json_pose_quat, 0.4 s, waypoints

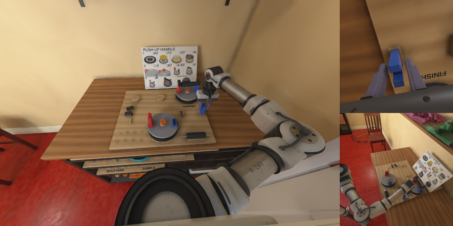R 717 -244 69, -1 0 -100, 0 100 0, 33. Base. Head -4 49. Camera 248 -6 569, 66 -5 -75, -7 -100 0
{"arm": {"position": [0.717, -0.244, 0.069], "rotation": [0.003, 0.001, -1.000, -0.002], "gripper": 0.033}, "base": [0.000, 0.000, 0.000], "head": [-0.071, 0.848]}

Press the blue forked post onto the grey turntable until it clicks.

{"arm": {"position": [0.718, -0.244, 0.069], "gripper": 0.001}}
